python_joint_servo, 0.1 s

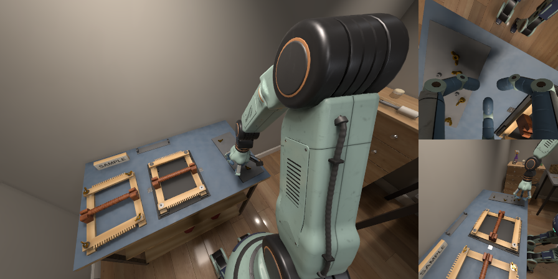R joints 17 17 130 7 26 -110, 335 -104 86, 0 1 -100, 6 100 1, 32, tips 0 -24 133, 21 12 133, -21 12 133. Torso joints 281. Base. Camera 44 177 710, 61 -28 -74, -42 -91 0
arm.servo_j([0.297, 0.303, 2.261, 0.116, 0.460, -1.912])
arm.gripper.move(0.032)
arm.move_thumb(0.000, -0.024, 0.133)
arm.move_index(0.021, 0.012, 0.133)
arm.move_middle(-0.021, 0.012, 0.133)
torso.move(0.281)
base.move(0.000, 0.000, 0.000)

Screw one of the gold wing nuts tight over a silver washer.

arm.servo_j([0.404, 0.347, 2.213, 0.116, 0.465, -2.403])
